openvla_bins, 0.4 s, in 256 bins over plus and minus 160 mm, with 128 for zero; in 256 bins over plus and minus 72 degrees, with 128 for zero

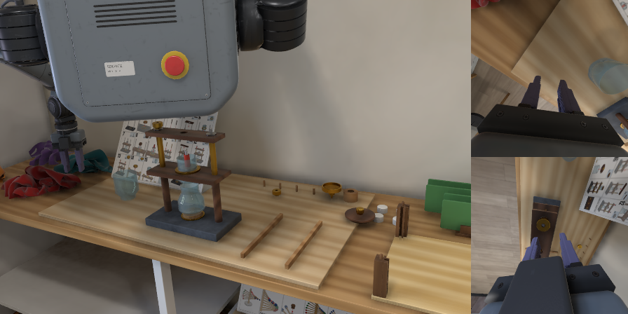R -197 -136 1236, 6 94 33, 17 -33 93, 41. L -529 35 1442, 6 94 32, 100 -6 -1, 35. Base. Camera 611, -7 -94 -33

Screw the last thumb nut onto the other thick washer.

191 142 157 125 83 113 126 128 128 128 128 128 128 96 128 128 128
